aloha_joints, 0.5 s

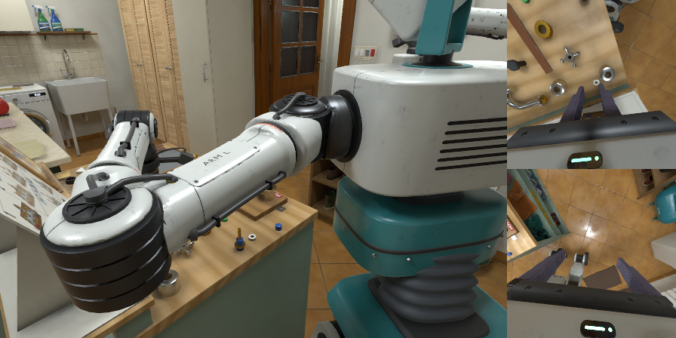R joints 128 50 -103 111 -62 97 -120, 384 -217 260, 0 0 -100, 0 -100 0, 128. L joints 95 135 -93 133 83 -94 -74, 139 523 81, -2 7 -100, -95 -32 -1, 36. Torso joints 369. Base. Camera -369 388 481, 89 -16 -42, -18 -98 -2
[1.665, 2.362, -1.625, 2.324, 1.457, -1.639, -1.289, 0.28, 2.231, 0.871, -1.790, 1.942, -1.075, 1.694, -2.086, 1.00, 0.369, 0.000, 0.000, 0.000]

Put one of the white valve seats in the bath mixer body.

[1.658, 2.381, -1.761, 2.326, 1.347, -1.522, -1.536, 0.28, 2.234, 0.870, -1.788, 1.939, -1.072, 1.698, -2.087, 1.00, 0.367, 0.000, 0.000, 0.000]
